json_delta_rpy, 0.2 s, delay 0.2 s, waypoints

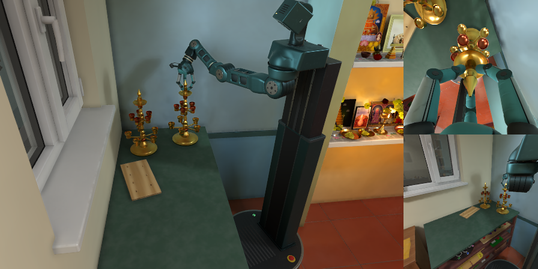R 286 -563 367, 1 0 -100, -98 -21 -1, 23, tips 0 -21 153, 17 10 153, -17 10 152. Base. Camera 947 925 1019, -40 -76 -51, -89 45 3

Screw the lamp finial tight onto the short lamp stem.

{"arm": {"position": {"x": -0.3, "y": 0.0, "z": -1.0}, "rotation": {"roll": 0.1, "pitch": 0.2, "yaw": -25.5}, "grip": 0.04, "thumb": {"thumb_x": 0.0, "thumb_y": 6.0, "thumb_z": -3.0}, "index": {"index_x": -9.3, "index_y": -4.7, "index_z": -4.7}, "middle": {"middle_x": 6.9, "middle_y": -3.5, "middle_z": -3.5}}}
